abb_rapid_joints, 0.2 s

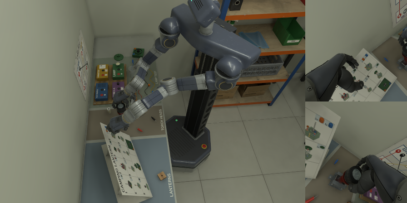R joints 38 35 -70 105 -1 -104 69, 488 -188 190, 0 0 -100, 80 -60 0, 40, tips 14 10 125, 15 85 125, 7 45 63, -10 42 56, -22 42 51. L joints -45 69 58 69 -30 -85 -46, 615 -6 298, 0 0 -100, -79 61 0, 50, tips 15 -14 124, 24 -79 125, 6 -80 126, -10 -40 66, -21 -39 59. Torso joints 691. Base. Camera 871 578 1379, -38 -45 -81, -77 64 0
T_ROB_R: MoveAbsJ [37.8,35.3,-69.7,104.9,-1.4,-103.6,68.6], vmax, fine, tool0;
T_ROB_R: g_MoveTo 40.4;
T_ROB_R: Set_thumb [14.0,9.7,124.5];
T_ROB_R: Set_index [15.3,84.9,125.4];
T_ROB_R: Set_middle [6.6,45.3,62.5];
T_ROB_R: Set_ring [-9.9,42.0,56.0];
T_ROB_R: Set_little [-22.0,41.7,50.7];
T_ROB_L: MoveAbsJ [-45.3,69.0,57.7,69.4,-29.5,-84.7,-46.3], vmax, fine, tool0;
T_ROB_L: g_MoveTo 50.4;
T_ROB_L: Set_thumb [15.4,-14.0,124.2];
T_ROB_L: Set_index [23.9,-79.1,125.5];
T_ROB_L: Set_middle [6.0,-79.6,125.5];
T_ROB_L: Set_ring [-9.6,-39.9,66.1];
T_ROB_L: Set_little [-21.2,-39.1,59.2];
Set_torso [690.8];
Set_base [0.0,0.0,0.0];

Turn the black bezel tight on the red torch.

T_ROB_R: MoveAbsJ [52.1,34.8,-76.4,109.4,9.4,-88.4,45.6], vmax, fine, tool0;
T_ROB_R: g_MoveTo 43.4;
T_ROB_R: Set_thumb [14.2,7.6,124.5];
T_ROB_R: Set_index [15.3,85.9,125.4];
T_ROB_R: Set_middle [6.6,44.3,64.5];
T_ROB_R: Set_ring [-9.9,42.0,57.0];
T_ROB_R: Set_little [-22.0,40.7,51.7];
T_ROB_L: MoveAbsJ [-45.3,68.9,57.7,69.5,-29.5,-84.7,-46.3], vmax, fine, tool0;
T_ROB_L: g_MoveTo 50.3;
T_ROB_L: Set_thumb [15.5,-14.1,124.2];
T_ROB_L: Set_index [23.9,-79.2,125.5];
T_ROB_L: Set_middle [5.9,-79.7,125.5];
T_ROB_L: Set_ring [-9.7,-39.8,66.1];
T_ROB_L: Set_little [-21.5,-39.6,58.8];
Set_torso [691.7];
